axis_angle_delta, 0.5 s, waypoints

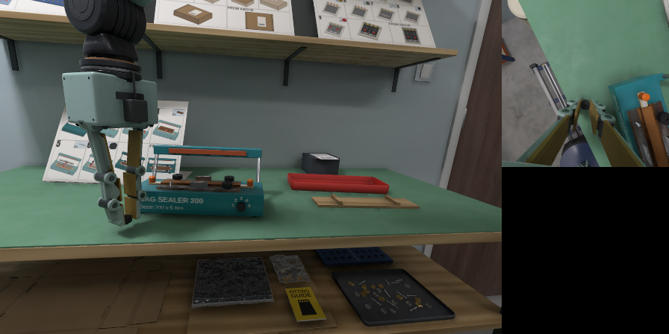R 720 -349 45, 1 0 -100, -55 -84 0, 22. Base. Camera 541 101 237, -14 -96 -23, -99 13 4

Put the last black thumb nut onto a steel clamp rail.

position: -1.6 -0.7 3.8; rotation: 0.01 0.01 1.00 43.0; gripper: 1.7
base: 0.0 0.0 0.0
